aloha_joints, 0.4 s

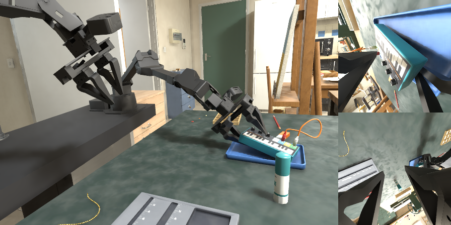R joints 50 9 92 -7 49 59, 398 -98 214, 39 32 -86, 2 93 36, 39. L joints 36 63 39 141 -45 -56, 688 130 49, 74 1 -67, -63 37 -68, 66. Camera 674 -509 287, -34 91 -25, 94 33 -7
[0.624, 1.091, 0.677, 2.459, -0.777, -0.972, 1.00, 0.873, 0.161, 1.602, -0.128, 0.859, 1.025, 0.59]

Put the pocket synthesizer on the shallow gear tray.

[0.624, 1.053, 0.751, 2.478, -0.775, -0.954, 1.00, 0.873, 0.160, 1.602, -0.128, 0.859, 1.025, 0.59]
